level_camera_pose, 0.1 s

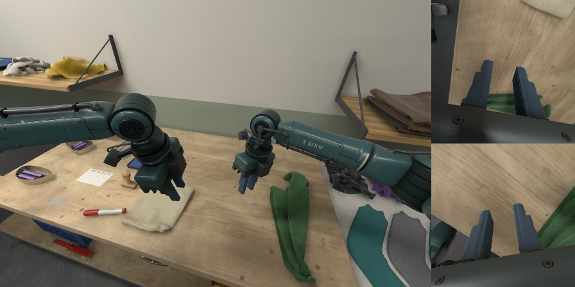R 93 406 361, -14 99 -8, 83 16 54, 26. L -91 326 283, 18 97 14, 18 -17 97, 26. Base. Head 0 34. Camera 1199, 0 56 83, 100 0 0
R523602340486599492583516554026 L477582321518597514518483597026 B500500500 E500500

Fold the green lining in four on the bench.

R526604344488599492566515574026
